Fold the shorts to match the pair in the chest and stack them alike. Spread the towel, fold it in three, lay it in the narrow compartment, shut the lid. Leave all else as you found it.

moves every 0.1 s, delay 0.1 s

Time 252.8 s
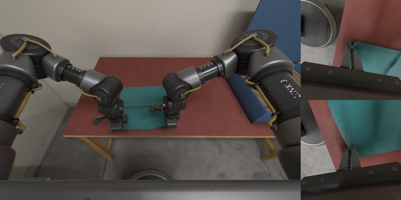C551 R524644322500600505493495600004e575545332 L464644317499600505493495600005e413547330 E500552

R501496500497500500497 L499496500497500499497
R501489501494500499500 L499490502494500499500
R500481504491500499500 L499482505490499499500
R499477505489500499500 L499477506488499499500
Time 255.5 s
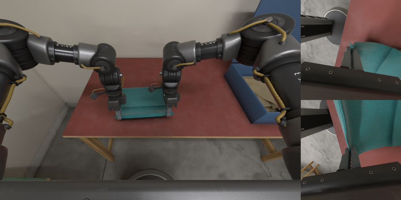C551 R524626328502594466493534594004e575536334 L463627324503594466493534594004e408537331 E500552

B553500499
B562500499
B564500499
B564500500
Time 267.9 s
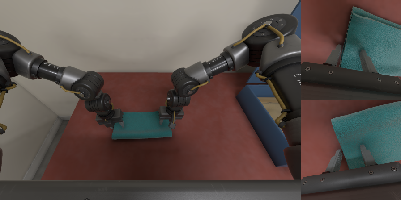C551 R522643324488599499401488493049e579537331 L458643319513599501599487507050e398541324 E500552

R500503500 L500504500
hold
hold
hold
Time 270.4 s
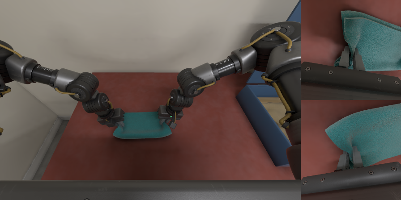C551 R517641323474597498404474493011e587539330 L463641320526597502596474508011e392543321 E500552

R498470501 L501470501
R498467502 L501468501500500500497
R498468503 L501468503
R498468505e500472493 L502468504500500499497e498473493
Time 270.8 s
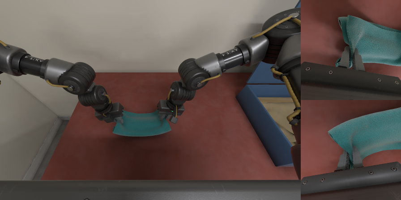C551 R517629324474597498404474493011e588530328 L464629320525597501596475507009e391534320 E500552

R498472504 L502471505500500499497
R498477503 L501477504
R499484502500500500500 L501485503
L500493501
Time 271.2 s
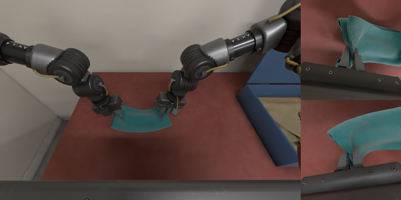C551 R516620326474597497404474493011e588522326 L464620322526597501596474507010e391526318 E500552

R500498501 L500498501
hold
hold
hold
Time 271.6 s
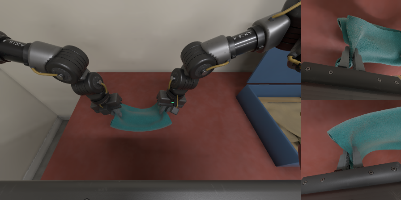C551 R516619326474597497404474493011e588521326 L464619322526597501596474507010e391526317 E500552

hold
hold
R500498501500503500500 L501498507500504500500
R500496502500507500500 L501496515500508501500
R500494503500511499500 L501494524500512501500
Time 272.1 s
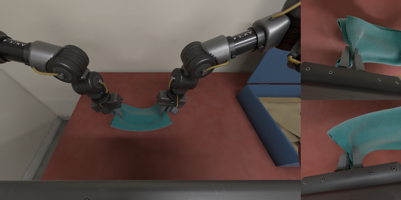C551 R516619326474597498403474496011e588521326 L464619324526597500597474503010e391525318 E500552

R499493503500514499500 L502493529501514502500
R498492504500516499500 L503493532501515502500
R498492505500517499500 L503493532501516502500e519489506
R498493505500516499500 L503493532501516502500e522491507
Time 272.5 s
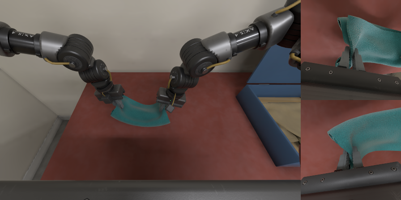C551 R515616328476597503404476515011e586519325 L465616336523597496596477485010e396523319 E500552

R498493505500516499500 L504493531501516503500e523492508
R497494505500516499500 L505493531502516503500e524493508
R497494505500516499500 L505494530502516502500e526491507
R497495505500516499500 L505494530502516502500e527493507
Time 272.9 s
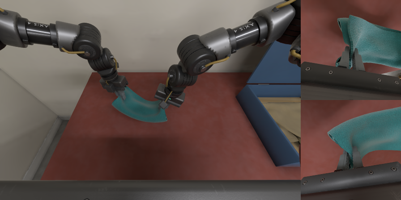C551 R514614329478597508409477534011e583517325 L467614347519598493592480466010e405520322 E500552

R496494506500516498500 L505494530502516502500e529494507
R495494507499516498492 L506495530502516503500
R494494507499515498500 L507495530502515503500
R493495506499515499500 L508496530502516503500
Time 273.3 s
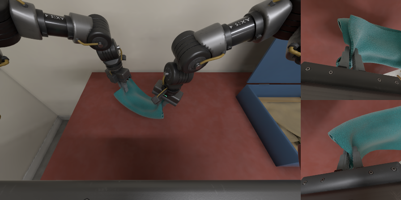C551 R513611332482598511417479551010e579514325 L469612359514599492584484448010e416518325 E500552

R492496507499516499500 L509496529502516502500
R491496508499516499500 L509496529502516502500
R491496508499516499500 L509496528502515502500
R492497506499513499500e485495499 L508497523502513502500e531506505
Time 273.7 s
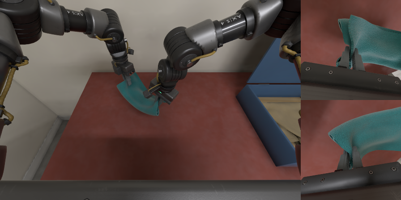C551 R510610335486598513428481567010e573513325 L472610369510599491572487432010e430518327 E500552

R494498504500510499500 L507498517502510502500e524508504
R496498502500506499500 L504499509
R498499501 L501499504501503501500
hold
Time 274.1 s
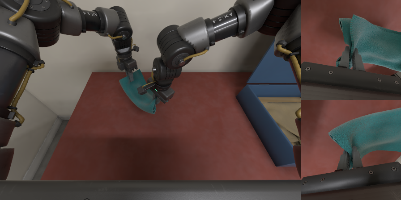C551 R508610336489598513434482573010e569512325 L474610374507599492567489426010e436520328 E500552

hold
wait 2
R500499500 L500499500
R500495500e502496500 L500495500e500495500
R500487500e502488500 L500487500e500487500
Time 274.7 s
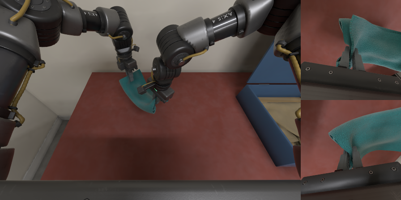C551 R508610336489598513434483573010e570512325 L474610374507599492566490426010e436520328 E500552

R500478499e502479500 L500478500e500478500
R500471499e501473499 L500471499e500473499
R500470499500501500500e502472498 L500470499e500472499
R500473500e501474499 L500473499e500474499
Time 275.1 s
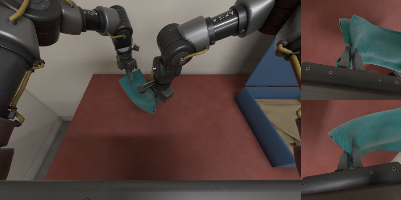C551 R508608336489598513434482573010e570510324 L474609374507599492566490426010e436518327 E500552

R500476500e501476500 L500476500e500476500
R500477500e500476500 L500477500e500477500
R500480500e500479501 L500480500e500479501
R500487500e499484502 L500486500e500484501
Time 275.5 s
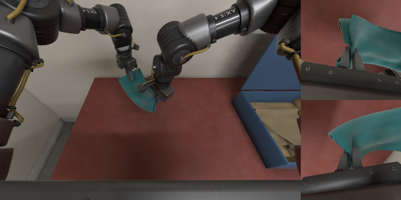C551 R508608336489598513434482573010e570510324 L474608374507599492566490426010e436518327 E500552

L500494500
hold
hold
hold
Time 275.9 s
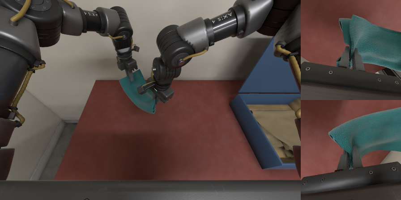C551 R508610336489598513434482573010e570512325 L474610374507599492566490426010e436520328 E500552

hold
hold
hold
hold
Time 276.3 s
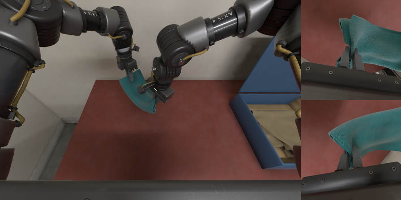C551 R508610336489598513434482573010e570512325 L474610374507599492566490426010e436520328 E500552

hold
B500500498
B500500494
B499500487
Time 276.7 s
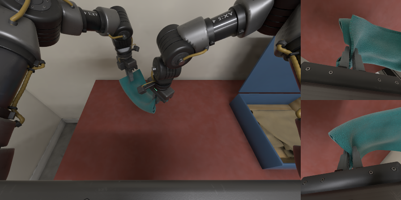C551 R508610336489598513434482573010e570512325 L474610374507599492566489426010e437520328 E500552

B498500479
R502499499 L502499499500501500500 B497500472
L502499499 B497500464
R502499499 B496500458
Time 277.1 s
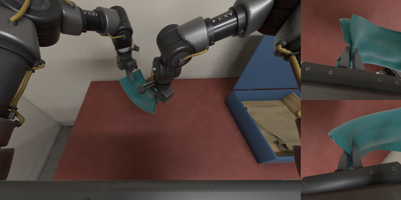C551 R508609336489598513434483573010e572512324 L474610374507599492566489426010e438520328 E500552

B496500452
L501500500 B495500446
B495500440
R501500499 B494500434
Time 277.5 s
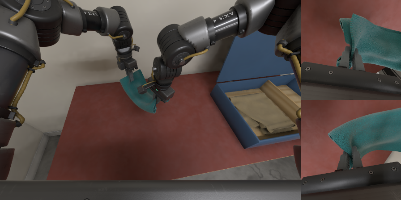C551 R508609336489598513434483573010e573512323 L474610374507599492566489426010e439520329 E500552

B494500430
L501499499 B493500426
B493500422
B493501419
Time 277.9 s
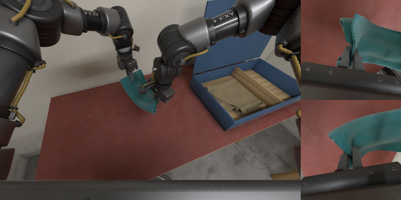C551 R508610336489598513434482573010e573512322 L474610374507599492566489426010e440520329 E500552

R500499500500501500500 B493501415
R501499500 L501499500 B492501413
B492501411
L501499499 B492501410
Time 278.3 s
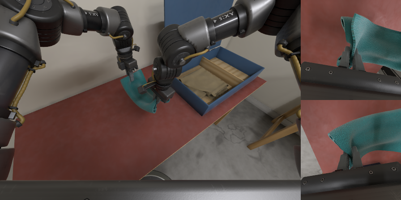C551 R508610336489598513435483574010e573512322 L475610374507599492566489426010e440520329 E500552

B492501408
B492501410
R500500499 B492501411
B492501411
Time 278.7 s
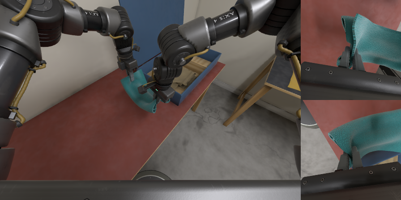C551 R508609336489598513435482574009e574512322 L475610374507599492566489426010e440520329 E500552

B493501414
B493501416
B493501419
B493501423
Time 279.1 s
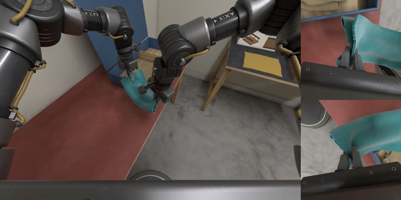C551 R508610336489598513435482573009e573512322 L475610374507599492566489426010e440520329 E500552

B494501428
B494501432
L498500500 B494501435
B495501442
